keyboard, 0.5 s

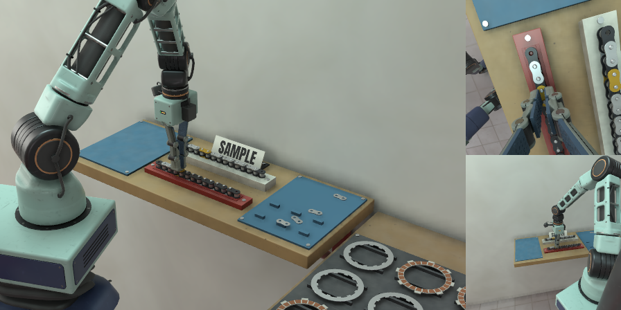R -139 913 1702, 0 100 0, 60 0 80, 8. Base. Camera 1846, 0 47 89, 100 0 0

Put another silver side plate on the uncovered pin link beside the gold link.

> d52 r23 s47 e1 z16
